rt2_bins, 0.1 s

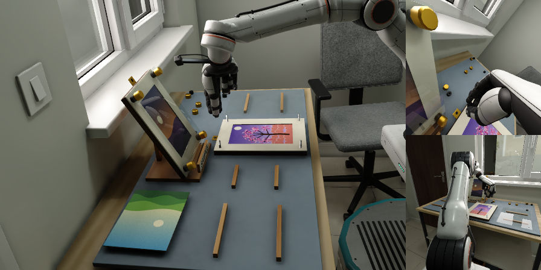R 742 35 115, 1 1 -100, 14 -99 -1, 6, tips 21 53 176, 34 80 178, 9 81 177, -14 60 79, -31 60 72. Base. Camera 631 1179 632, 12 -88 -47, -99 -8 -10

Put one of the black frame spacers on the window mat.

0 125 145 128 127 128 122 255 128 128 128 128 128 128 128 128 128 128 128 128 128 128 128 128 128 128
